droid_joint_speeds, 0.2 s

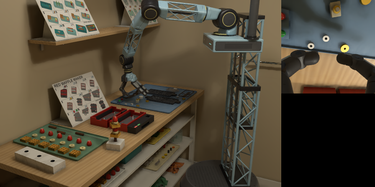R joints -10 78 -33 90 61 40 142, 685 -152 82, -11 3 -99, -94 32 12, 32, tips 0 -29 158, 30 125 157, 0 26 160, -30 124 157. Torso joints 840. Camera 612 2224 825, 0 -96 -29, -100 0 0

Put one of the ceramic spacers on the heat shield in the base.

[0.07, 0.13, 0.03, -0.08, 0.07, -0.06, 0.04, 0.79, 0.000, 0.000, 0.000, 0.000, 0.000, 0.000, 0.000, 0.000, 0.000, 0.000, 0.000, 0.000, 0.000]
